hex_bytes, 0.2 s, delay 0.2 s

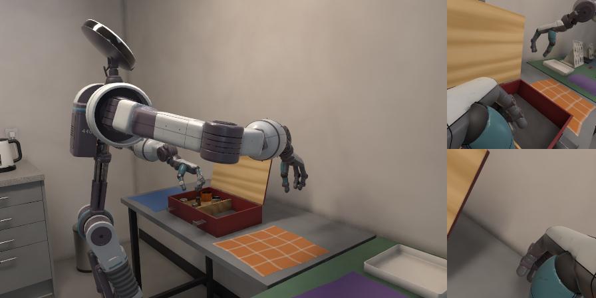R 279 453 1544, -1 100 -1, 75 2 66, 45, tips 21 25 153, 30 90 155, 6 91 154. L -169 496 1726, 5 68 -73, -100 -1 -7, 38, tips 22 -29 153, 30 -87 155, 5 -87 154. Base. Camera 1493, 0 18 98, 100 3 0

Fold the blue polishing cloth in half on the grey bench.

8008008008008008009DA800800800800800800800800800800800800800800800AC480080080080080080080080080057370F7F9
